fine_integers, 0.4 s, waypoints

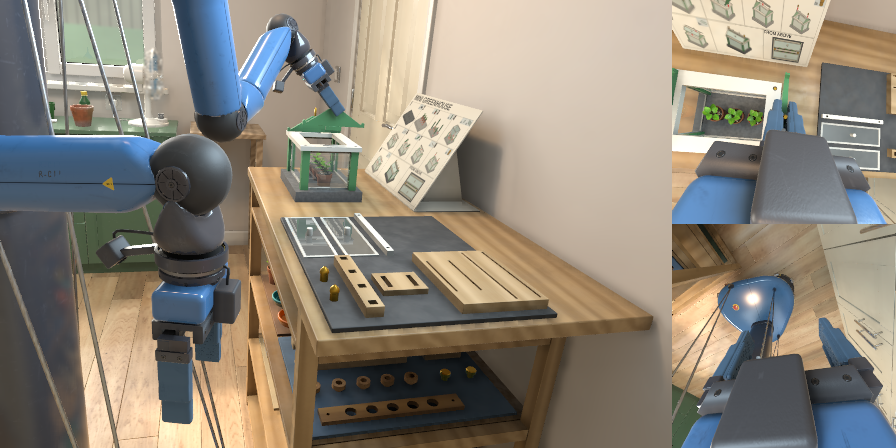R 225 -234 45, 0 0 -100, 0 -100 0, 94. L 322 610 241, 62 16 -76, 25 -97 0, 9. Base. Camera 374 -694 393, -2 94 -33, 100 5 8
22498,-23428,4494,31409,5,11,9400,32235,60992,24104,-28496,-3630,-10419,857,0,0,0

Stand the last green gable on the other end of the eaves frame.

22511,-23457,4482,31410,5,9,9400,31810,62558,21418,-28252,-4310,-10314,0,-6,8,2
